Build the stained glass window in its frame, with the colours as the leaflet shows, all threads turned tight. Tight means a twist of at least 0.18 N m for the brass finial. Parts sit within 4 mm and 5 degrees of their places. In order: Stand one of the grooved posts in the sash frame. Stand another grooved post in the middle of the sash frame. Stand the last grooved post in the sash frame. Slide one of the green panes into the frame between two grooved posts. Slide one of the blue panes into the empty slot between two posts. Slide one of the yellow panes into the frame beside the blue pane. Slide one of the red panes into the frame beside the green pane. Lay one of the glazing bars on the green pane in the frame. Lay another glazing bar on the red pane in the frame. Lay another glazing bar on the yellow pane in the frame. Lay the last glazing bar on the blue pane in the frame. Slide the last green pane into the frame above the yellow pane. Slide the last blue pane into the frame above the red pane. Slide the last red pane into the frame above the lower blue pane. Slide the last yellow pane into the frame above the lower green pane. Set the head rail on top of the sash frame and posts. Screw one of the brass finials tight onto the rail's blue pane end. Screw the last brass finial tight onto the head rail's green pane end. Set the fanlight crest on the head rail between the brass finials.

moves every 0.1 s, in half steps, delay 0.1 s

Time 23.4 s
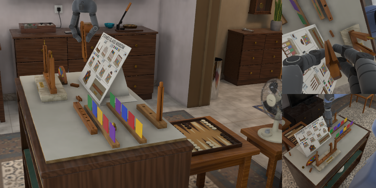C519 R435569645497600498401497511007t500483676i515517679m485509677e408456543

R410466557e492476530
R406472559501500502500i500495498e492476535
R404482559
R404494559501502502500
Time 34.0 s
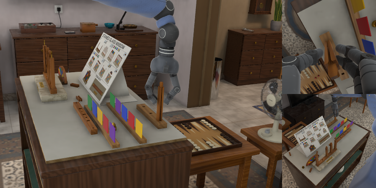C519 R524616577495600497401495509024t500476677i515524678m485522678e427499544

Rt500505500i500496500m500494500
Rt500505500i500496500m500494500
Rt500505500i500496500m500494500
Rt500505500i500496501m500494500
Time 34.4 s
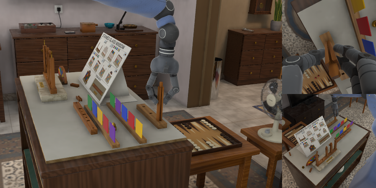C519 R524616577494600497401495509012t500483677i515519678m485515678e427499544

Rt500500499i500501500m500494500
Rt500502499i500499499m500499499
Rt500504498i500496498m500498498
Rm500499499
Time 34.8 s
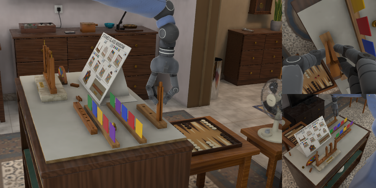C519 R524616577494600497401495509008t500484676i515519678m485510678e427499544

hold
hold
hold
R496484502
R496464502
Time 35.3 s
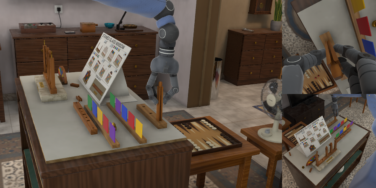C519 R524616577495600497401495509006t500485676i515519678m485509677e427499544

R495438503
R491418504
R484406512
R475400521e485444516
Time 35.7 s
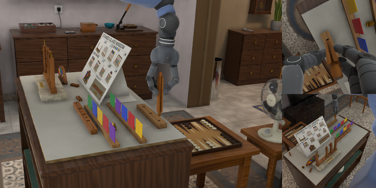C519 R524604577495600497400495508006t500485676i515519678m485509677e425493543

R461406534
R446418548
R433440559
R425460565
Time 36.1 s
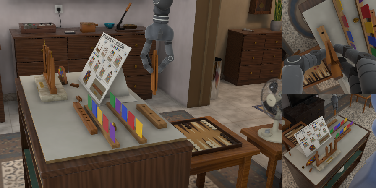C519 R516584584496600497400496509006t500485676i515519678m485509677e420480541

R419480572e488476493
R417494576e487466504
R417500578501502502500e488472508
R415504577e495488504
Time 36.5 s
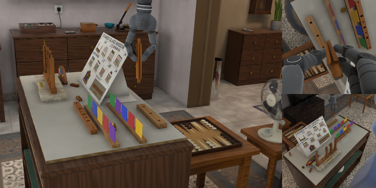C519 R500578599496600496400496509006t500485676i515519678m485509677e415472537

R417506576e500496504
R418506575e502498508
R417506576e503500512
R415504577501502502500e506500517
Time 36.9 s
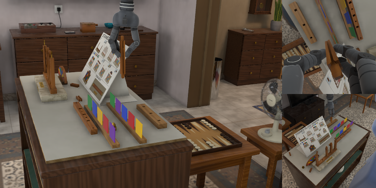C519 R482579615496600497401496510006t500485676i515519678m485509677e414469537

R415504577e508500521
R417508576e508500525
R417508578e509502529
R417506578e509502533
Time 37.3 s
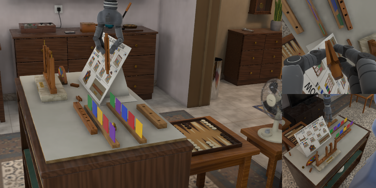C519 R464580632496600496401496511006t500485676i515519678m485509677e415468541

R417506576e508498536
R417506576501502502500e510500540
R417504576e510500544
R417506576e501480553
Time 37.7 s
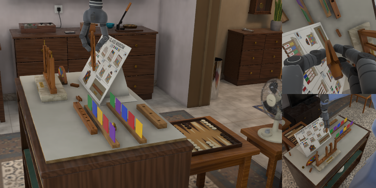C519 R446581648495600497401496511006t500485676i515519678m485509677e416467550

R417506578t500502500i500495499e494466561
R417504576e496476560
R418504575501502502500e503494556
R418506575e505500557
